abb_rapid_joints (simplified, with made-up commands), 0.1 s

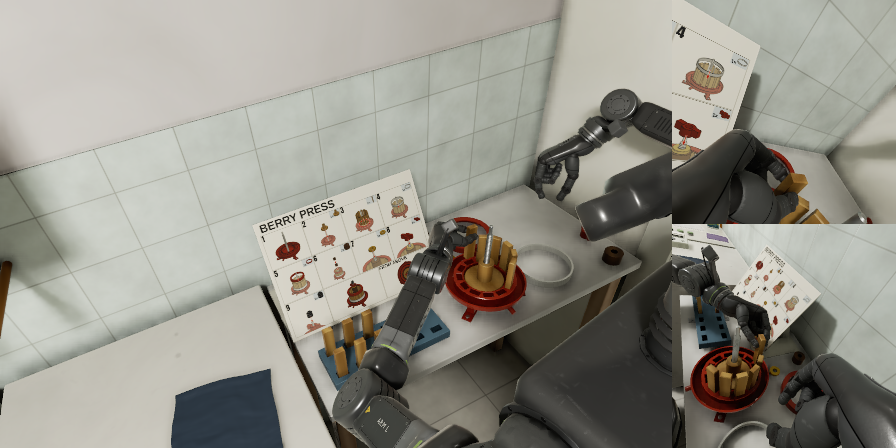R joints 68 81 -60 83 121 -76 -32, 424 -439 231, -19 25 -95, 80 60 0, 12, tips 15 28 124, 15 66 125, 7 44 74, -10 40 66, -21 39 60. L joints 50 -2 -65 72 37 -23 83, 501 -270 154, -13 -92 -36, -99 14 0, 0, tips 15 -36 124, 16 -57 125, 6 -45 63, -10 -43 56, -22 -42 51. Torso joints 318. Base. Camera -66 387 883, 69 -37 -62, -54 -83 -10
T_ROB_R: MoveAbsJ [68.2,80.9,-59.9,83.0,120.5,-75.6,-32.4], v10, fine, tool0;
T_ROB_R: g_MoveTo 12.1;
T_ROB_R: Set_thumb [15.1,28.0,124.3];
T_ROB_R: Set_index [15.1,66.3,125.4];
T_ROB_R: Set_middle [6.6,43.9,73.7];
T_ROB_R: Set_ring [-9.5,40.0,65.8];
T_ROB_R: Set_little [-20.9,39.0,59.7];
T_ROB_L: MoveAbsJ [50.2,-2.1,-65.2,72.2,36.7,-23.4,83.0], v10, fine, tool0;
T_ROB_L: g_MoveTo 0.0;
T_ROB_L: Set_thumb [15.0,-36.4,124.1];
T_ROB_L: Set_index [16.0,-57.3,125.4];
T_ROB_L: Set_middle [6.5,-45.4,62.8];
T_ROB_L: Set_ring [-10.3,-43.2,55.7];
T_ROB_L: Set_little [-21.8,-41.6,50.8];
Set_torso [317.9];
Set_base [0.0,0.0,0.0];

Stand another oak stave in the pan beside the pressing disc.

T_ROB_R: g_MoveTo 11.7;
T_ROB_R: Set_thumb [15.3,27.9,124.3];
T_ROB_R: Set_index [15.4,66.2,125.4];
T_ROB_R: Set_middle [6.6,43.9,73.8];
T_ROB_R: Set_ring [-9.6,39.9,65.4];
T_ROB_R: Set_little [-21.2,38.9,59.6];
T_ROB_L: MoveAbsJ [50.2,-2.1,-66.7,71.1,35.0,-21.3,85.7], v80, fine, tool0;
T_ROB_L: Set_thumb [17.1,-56.0,116.7];
T_ROB_L: Set_index [19.1,-38.6,117.9];
T_ROB_L: Set_ring [-10.6,-43.5,55.5];
T_ROB_L: Set_little [-21.4,-41.6,50.8];
Set_base [-0.1,-0.1,0.0];
